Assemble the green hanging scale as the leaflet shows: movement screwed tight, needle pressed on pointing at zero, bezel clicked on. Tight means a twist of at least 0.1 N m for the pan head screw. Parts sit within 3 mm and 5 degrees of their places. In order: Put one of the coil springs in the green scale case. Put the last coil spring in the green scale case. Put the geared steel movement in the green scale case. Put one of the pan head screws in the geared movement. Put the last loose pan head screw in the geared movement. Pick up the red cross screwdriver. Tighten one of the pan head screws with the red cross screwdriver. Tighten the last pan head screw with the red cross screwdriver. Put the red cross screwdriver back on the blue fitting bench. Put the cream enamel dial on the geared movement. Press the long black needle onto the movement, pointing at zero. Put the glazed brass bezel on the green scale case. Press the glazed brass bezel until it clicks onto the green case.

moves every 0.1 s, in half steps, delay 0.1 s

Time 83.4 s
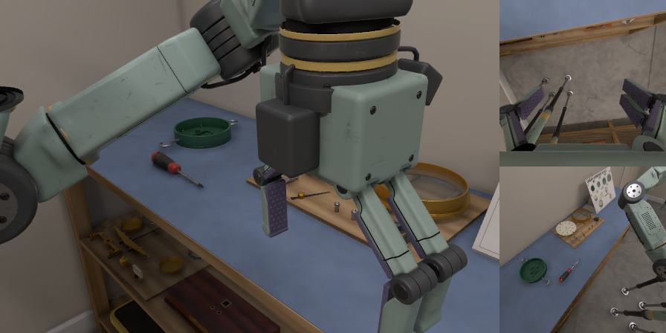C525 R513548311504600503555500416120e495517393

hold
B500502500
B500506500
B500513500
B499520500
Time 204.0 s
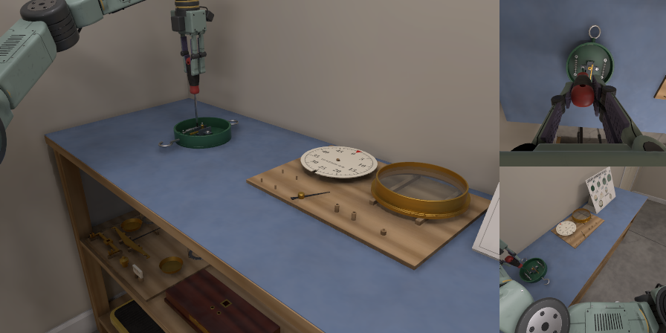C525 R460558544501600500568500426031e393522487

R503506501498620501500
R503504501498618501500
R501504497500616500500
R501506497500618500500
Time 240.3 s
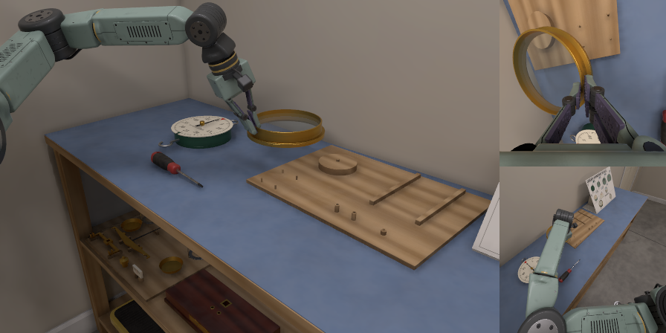C525 R497579484535592517418539458005e390528490

R397500585
R396500586500498500500
R397498585
R400500585
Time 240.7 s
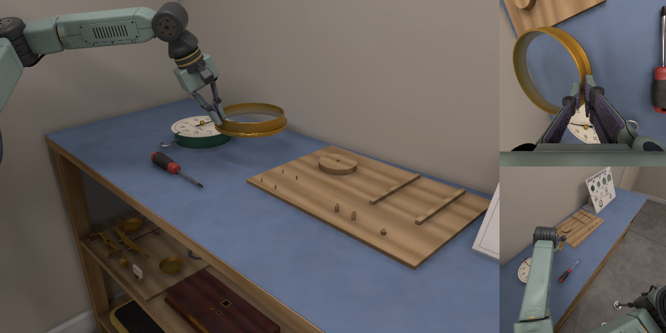C525 R476579501535592517418539458005e367531489

R399500586502498499500
R401498583
R401498583
R417506570500498500500
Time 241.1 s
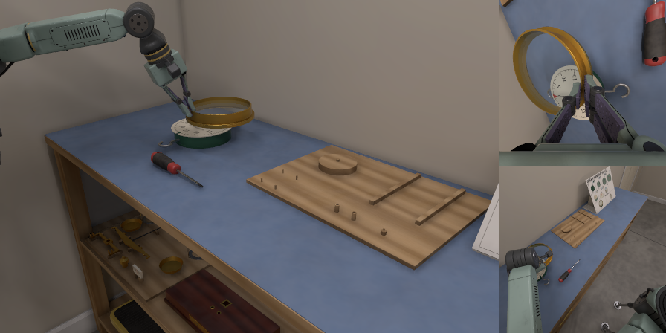C525 R455579519535592517419539457005e349536485

R434516557
R463522531
R488520510
R500512500
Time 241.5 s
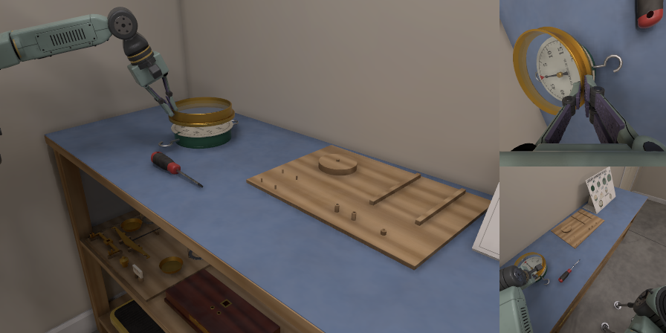C525 R444582529535592517419539456005e341540482

hold
hold
hold
R502512499502494496500
R502524499502492496500
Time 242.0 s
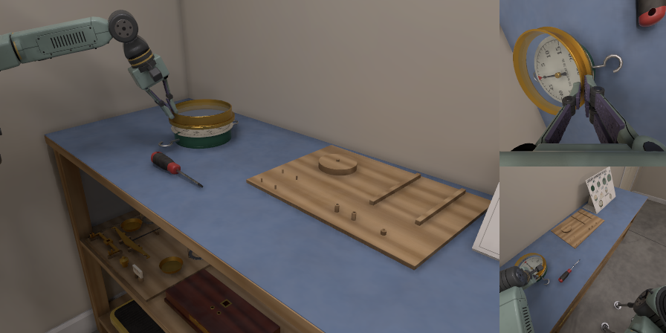C525 R444584528534592518419539456005e341541482

R499526498503494498500
R500518500502496499500
R499514498
R500512500
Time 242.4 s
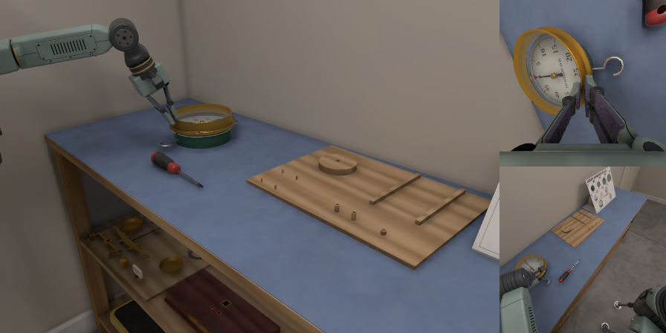C525 R444588528534592521421540453005e340543482

R500508500
hold
hold
hold
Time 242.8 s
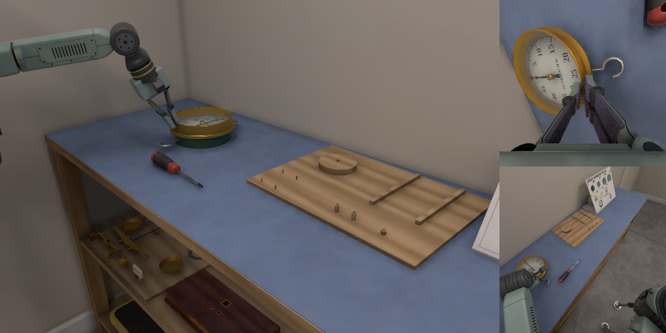C525 R444590528534592520421540453005e340544482

R500498500500500500514
R500498500500500500512
hold
hold
hold
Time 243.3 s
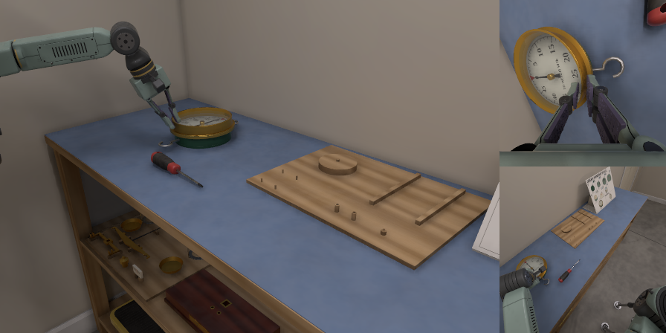C525 R444590528534592520421539453017e340543482

hold
R496490498
R491472494
R504458502504500495500
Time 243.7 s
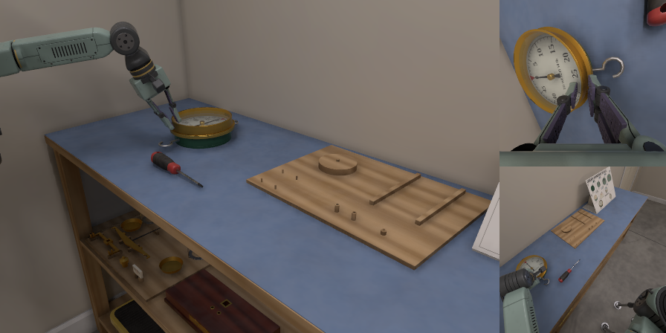C525 R444590528534592520421540453018e340543482

R537460521507500486500
R576474541512500478500
R602492556518500472500
R592512550517500475500
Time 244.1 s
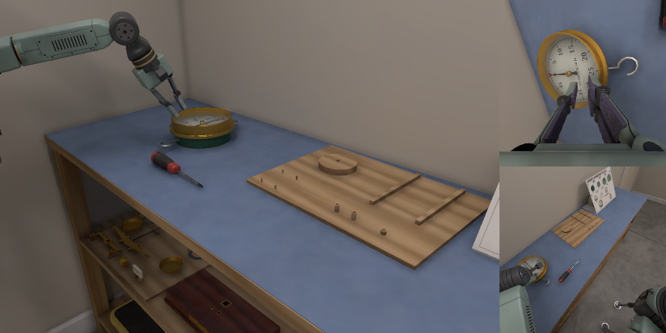C525 R451582532542587525425548455018e343543483

R564526533511500481500
R534532516507500488500
R512528507
R501522502
